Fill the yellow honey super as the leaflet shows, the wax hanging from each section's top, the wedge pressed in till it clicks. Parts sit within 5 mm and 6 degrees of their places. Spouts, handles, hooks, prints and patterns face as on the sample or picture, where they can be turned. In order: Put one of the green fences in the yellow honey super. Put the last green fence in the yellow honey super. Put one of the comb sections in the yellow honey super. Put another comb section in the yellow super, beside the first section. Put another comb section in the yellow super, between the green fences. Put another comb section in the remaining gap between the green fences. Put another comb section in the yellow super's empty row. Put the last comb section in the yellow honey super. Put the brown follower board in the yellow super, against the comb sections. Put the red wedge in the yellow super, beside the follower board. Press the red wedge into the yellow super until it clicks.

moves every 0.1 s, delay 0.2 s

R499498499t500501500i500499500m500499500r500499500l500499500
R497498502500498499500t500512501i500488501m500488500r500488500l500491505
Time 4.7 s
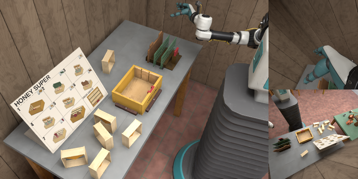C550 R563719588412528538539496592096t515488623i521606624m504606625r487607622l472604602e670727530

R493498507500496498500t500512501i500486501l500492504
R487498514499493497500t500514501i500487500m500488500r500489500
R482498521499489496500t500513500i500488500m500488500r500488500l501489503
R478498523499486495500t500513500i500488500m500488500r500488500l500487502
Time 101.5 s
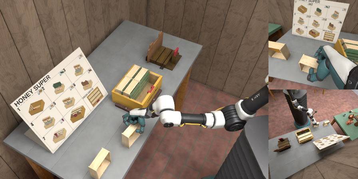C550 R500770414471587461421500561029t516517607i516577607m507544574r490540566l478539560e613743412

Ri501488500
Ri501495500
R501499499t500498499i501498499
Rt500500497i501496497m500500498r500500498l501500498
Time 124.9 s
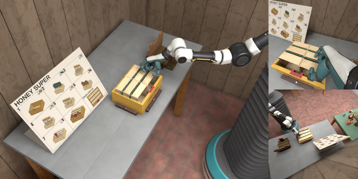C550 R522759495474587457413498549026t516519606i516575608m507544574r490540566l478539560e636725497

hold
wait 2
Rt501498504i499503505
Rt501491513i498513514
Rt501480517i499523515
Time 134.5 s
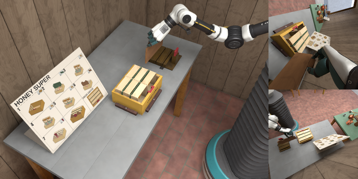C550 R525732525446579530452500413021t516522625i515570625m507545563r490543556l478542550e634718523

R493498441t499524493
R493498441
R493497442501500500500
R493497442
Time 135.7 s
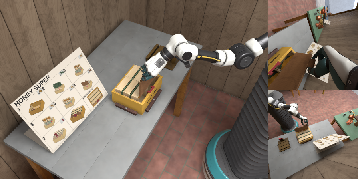C550 R516732466447578532451502413021t515522624i515570625m507545563r490543556l478542550e628710478

hold
hold
Rt499524493
hold
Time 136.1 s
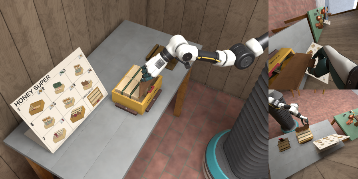C550 R516732465447579531452502413021t515522624i515570625m507545563r490543556l478542550e628709477

hold
R502503499501500499500
R503508498501499498500
R502511498
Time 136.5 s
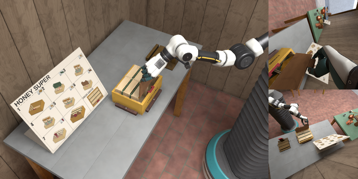C550 R516732465447579531452502413021t514522624i515570625m507545563r490543556l478542550e628709477

R501509499
R500508501
R499508502
R498508501
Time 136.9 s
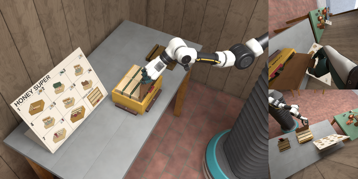C550 R516736465448579531452503412021t514522624i515570625m507545563r490543556l478542550e628710477

R498507501
R500508500
R501508500
R502510499
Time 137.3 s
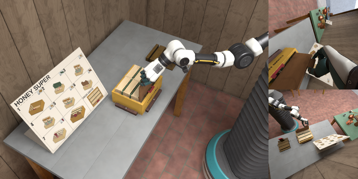C550 R515741466448579531452503412021t514522624i515570625m507545563r490543556l478542550e628710478

R502508499
R502505499
hold
R501498499
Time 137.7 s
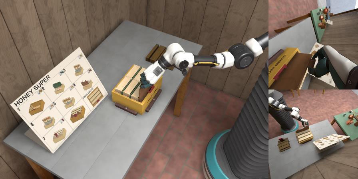C550 R515745466448579531452503412021t514522624i515570625m507545563r490543556l478542550e628710478

hold
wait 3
R502504499501501502500
R502512499
R503522499
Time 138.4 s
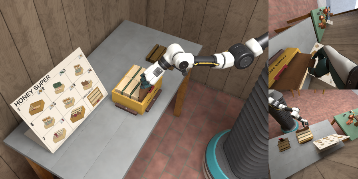C550 R515745466448579532452503412021t514522624i515570625m507545563r490543556l478542550e628710478

R501525500500500501500
R501526500
R501521499
R502515499
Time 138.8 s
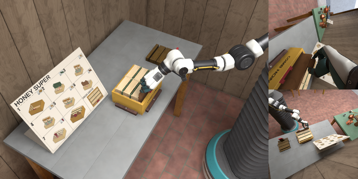C550 R515755466446578532451503413021t514522624i515570625m507545563r490543556l478542550e629712478

R502510499t500518496i503483496
R502505499t500506499i501494499
Rt500499500i500501500
Rt500497500i500503500
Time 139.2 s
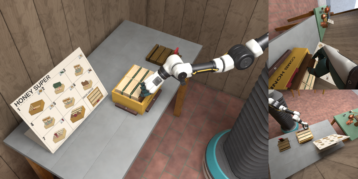C550 R515761466446578532451503413021t514522624i515570625m507545563r490543556l478542550e629712479

Rt500495500i500505500
Rt500495500i500506500m500499505r500498503l500498504
Rt500497500i500504500m500499506r500496505l500499503
Rm500500506r500499505l501498505
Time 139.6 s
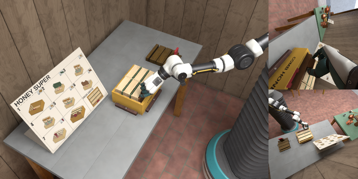C550 R515761466446578532451503413028t515517625i515575625m507545563r490543556l478542551e629712479

Rt500501500m500500506r500500503l501499503
Rm500499505r500500502
Rr500500502l500500502
Rr500500502
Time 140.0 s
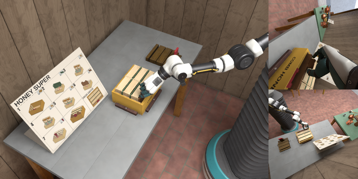C550 R515761466446578532451503413030t515516625i515577625m507544572r490541562l478539556e629712479

Rr500500502l500500502
Rr500500502
R501494500r500500502l501500502
R501486500
R504479505
R510474513
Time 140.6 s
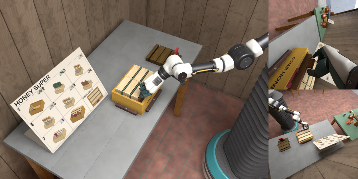C550 R515760466446578532451503413029t515517625i515577625m507543574r490541565l479539559e629712479

R517478526499500499500t500494500i500505500r500499500
R524486538498500498500
R529495547
R530498549499500498500
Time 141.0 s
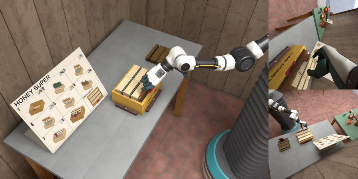C550 R519752473447579531452502413033t515514625i515580625m507543574r490540566l479539560e632717481

R530499549499500498500
R530498549498500497500
R531499549
R530498548498500498500
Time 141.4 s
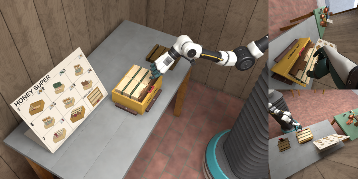C550 R531752492448580530452502412037t514511625i515582625m507543574r490540566l479539560e641728494

R530499549499500497500
R530498550499500497500
R530498549499500498500
R529498548498500498500
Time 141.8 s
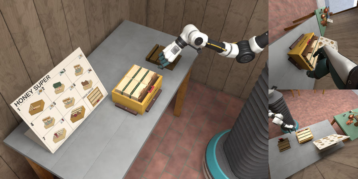C550 R543752512451583528452501412037t514511625i515582625m507543574r490540566l479539560e649734513

R529498548498499498500
R530498548498499498500
R530498549498500498500
R530498548499500498500
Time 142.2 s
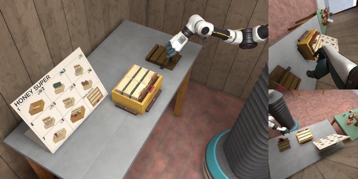C550 R554752532453585526452501412037t514511625i515582625m507543574r490540566l479539560e660732537

R527502543499500498500
R522510534499500498500
R514516522
R507517511
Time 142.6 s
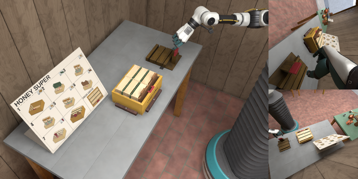C550 R565753550455586524453500412037t514511625i515582625m507543574r490540566l479539560e674717562

R502513504
R500506500
hold
hold
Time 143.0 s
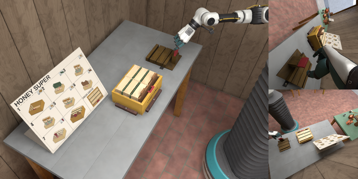C550 R568759555456587524452500412037t514511625i515582625m507543574r490540566l479539560e678714566

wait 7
R500499499
hold
hold
R500498499
hold
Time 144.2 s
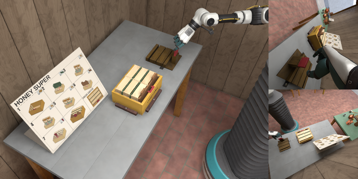C550 R568760555456587524452500412037t514511625i515582625m507543574r490540566l479539560e678714566

R500501498
R500505498
R500510498
R500514499
R500515498
R500511498
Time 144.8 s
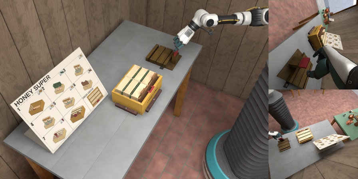C550 R567762555456587524452500412037t514511625i515582625m507543574r490540566l479539560e678716564

R501507499
hold
R501500499
hold
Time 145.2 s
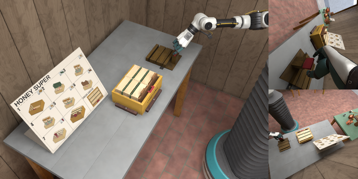C550 R567767555456587524452500412037t514511625i515582625m507543574r490540566l479539560e677720561

Rt500513500i500488500
hold
Rt500512500i500489500
Rt501504499i501497499
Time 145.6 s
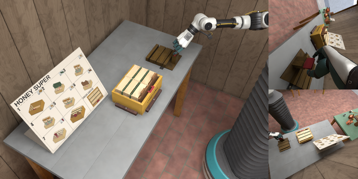C550 R567768555456587524452500412027t514517625i515575626m507543574r490540566l479539560e677720561

Rt502512497i502489497m500500498r500501498l500500498
Rt502519495i502481495m500500497r500500497
Ri502482496m500500497r500500497l501500497
Rt501521496i502480496m500500497r500500497
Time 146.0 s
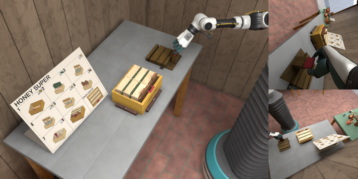C550 R567768555456587524452500412026t515518624i515575625m507543572r490540565l479539559e677720561

Rm500500497r500500497l501501498
Rm500500497r500500497l500500498
hold
R500497499m500500497r500501497l500500498
R500491499
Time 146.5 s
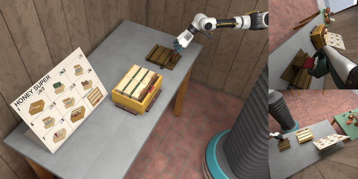C550 R567768555456587524452500412025t514519624i514574625m507543568r490540560l479540555e677720561

R500483499m500500497r500501498l500501498
R501477499
R501472498m500501498r499501498l500501498
R500464496
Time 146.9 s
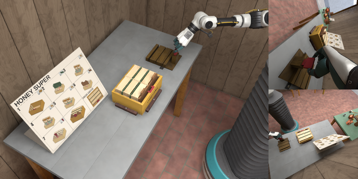C550 R567764555456587524452500412025t514519624i514574625m507543564r490541558l479540553e677718562

R499456492
R497455479m500501500r500502499l500501499
R495460465
R492473453
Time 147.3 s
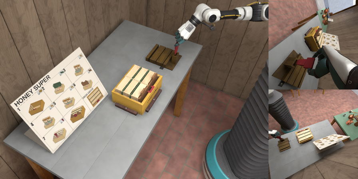C550 R567749553456587524452500412026t514519624i514574625m507544563r490542556l478541551e677710568

R490485446
R487494442
R484497442
R481498444500501500500
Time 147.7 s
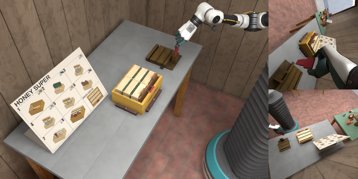C550 R564740534456587524452500412026t514519624i514574625m507545563r490543555l478542550e670720559

R478499446
R473499448
R470498450
R466498452
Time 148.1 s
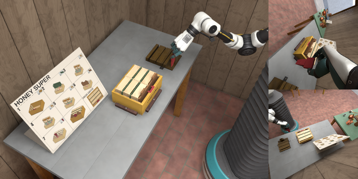C550 R556740513457587524452500413026t514519624i514574625m507545563r490543555l478542550e657734527

R464498455
R462498458
R461498460
R464498464
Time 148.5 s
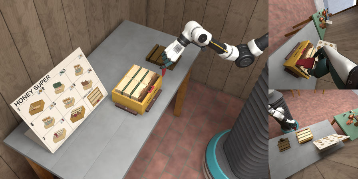C550 R541740494457587524452500412026t514519624i514574625m507545563r490543555l478542550e644731502

R470498470
R478498479
R485498486
R493498493
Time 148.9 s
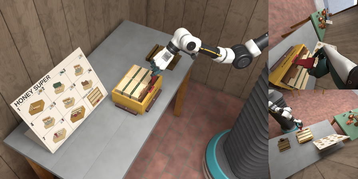C550 R528740480457587524452501412026t514519624i514574625m507545563r490543555l478542550e634721489

hold
hold
hold
hold
hold
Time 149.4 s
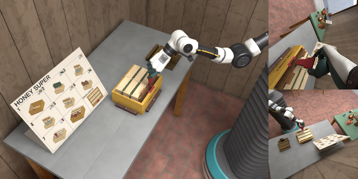C550 R525740478456587524452500412026t514519624i514574625m507545563r490543555l478542550e631718487

hold
hold
hold
R502498500
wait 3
R501503500499499500500t502529492i505472492
R502510501t502531491i505470490
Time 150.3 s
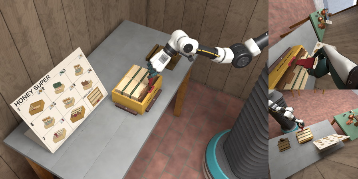C550 R525740478456587524452500412026t514519624i514574625m507545563r490543555l478542550e631718487

R502516501t502533490i504468489
R501518500t504532490
R501519500500499500500
R501519500
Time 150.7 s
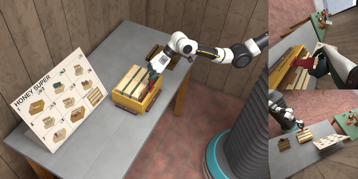C550 R525744479456587523452499412025t513519624i517574625m507545563r490543555l478542550e632719488

R500518500500500500500
R500518499
R501517499
R502516499
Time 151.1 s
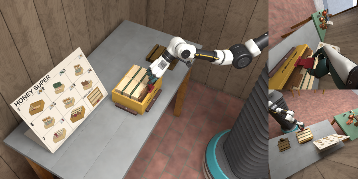C550 R525752479456587522453499412025t514519624i516574625m507545563r490543555l478542550e633720489

R502514500
R501513500t505532490i504469490
R501511500
R501510499
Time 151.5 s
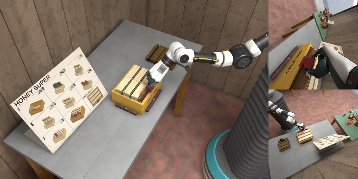C550 R525760479456587522453499412025t514519624i516574625m507545563r490543555l478542550e634721489

R502511499
R503513499
R503513499
Rt507532491
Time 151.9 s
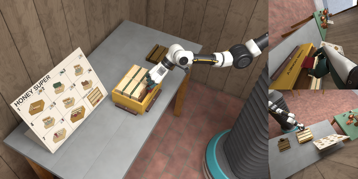C550 R524762479455587522452498412025t514519624i518574625m507545563r490543555l478542550e634721489

Rt505532491
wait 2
R503507500
R503502500
R502498500
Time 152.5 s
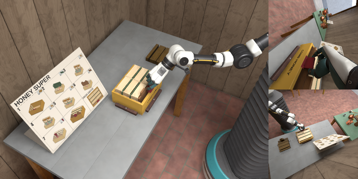C550 R524762479455586522452498412025t512520624i518574625m507545563r490543555l478542550e634721489

R502495499
R503495499
R503496499
Rt503532490
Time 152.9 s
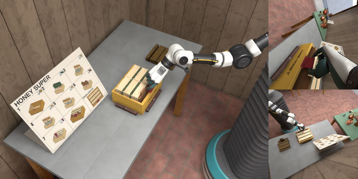C550 R524762479456587522453498412025t514519624i518574625m507545563r490543555l478542550e634721489

hold
hold
Rt501517497i500483497
Rt500500501i500499500
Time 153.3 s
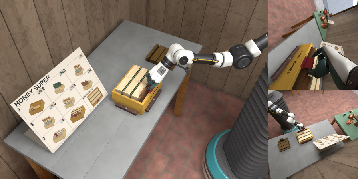C550 R525761479456587522453499412025t514519624i519574625m507545563r490543555l478542550e634721489

Rt500498500i500502500
Rt500496500i501504500
Rt500493499i500506500m500499503r500499502l500499501
Ri498506500m500499507r500498506l501498505
Rt501498500i497502500m500498507r500499504l500499504
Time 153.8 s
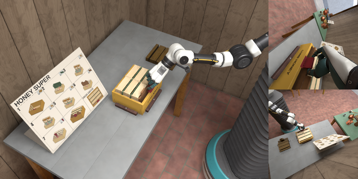C550 R525761479456587522453499412031t514516625i519578626m507545563r490543555l478542550e634721489

Rm500500506r500497504l500500504
Rm500500504r500498504l501499504
Rt500501500i499499500m499500503
Rl501499503
